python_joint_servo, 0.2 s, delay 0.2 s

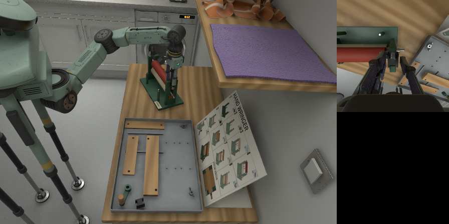R joints -48 107 76 85 -107 -105 -46, 761 25 182, -1 -1 -100, 8 -100 1, 35. Torso joints 592. Base. Camera 371 -829 890, 29 64 -71, 93 -35 7
arm.servo_j([-0.831, 1.866, 1.320, 1.476, -1.866, -1.838, -0.807])
arm.gripper.move(0.035)
torso.move(0.592)
base.move(0.000, 0.000, 0.000)

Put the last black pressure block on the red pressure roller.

arm.servo_j([-0.797, 1.921, 1.268, 1.400, -1.900, -1.912, -0.801])
arm.gripper.move(0.029)
